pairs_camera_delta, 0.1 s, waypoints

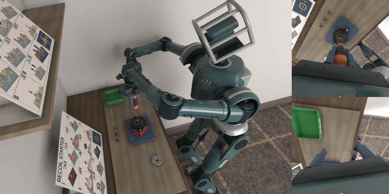R -78 -115 1441, 9 74 67, 83 -42 36, 92. L -63 22 1146, 7 74 67, 75 -49 45, 29. Base. Camera 1030, -10 -74 -67

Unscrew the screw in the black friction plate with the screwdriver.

R: position x=-1 y=+0 z=+1 rotation rx=+0.0 ry=+0.4 rz=+0.2 | L: position x=+1 y=+1 z=+2 rotation rx=-1.9 ry=-12.1 rz=-10.8 grip=-28 | base forward=+0 left=+0 turn_left=+0.0
